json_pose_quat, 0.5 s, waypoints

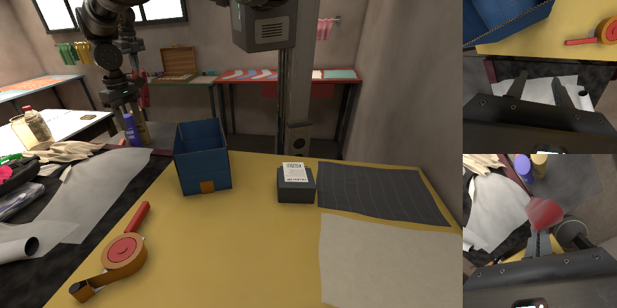R 609 -127 1188, 8 -9 -99, -71 -70 1, 3. L 567 271 1085, -1 1 -100, 57 82 0, 50. Base. Camera 304 980 1366, -7 -84 -54, -99 14 -8
{"right": {"position": [0.609, -0.127, 1.188], "rotation": [0.027, 0.921, -0.385, 0.057], "gripper": 0.003}, "left": {"position": [0.567, 0.271, 1.085], "rotation": [0.005, -0.298, -0.954, -0.002], "gripper": 0.050}, "base": [0.000, 0.000, 0.000]}

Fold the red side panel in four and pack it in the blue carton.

{"right": {"position": [0.598, -0.127, 1.194], "rotation": [0.025, 0.920, -0.386, 0.062], "gripper": 0.005}, "left": {"position": [0.558, 0.271, 1.090], "rotation": [0.000, -0.298, -0.954, -0.004]}, "base": [-0.100, 0.000, 0.004]}
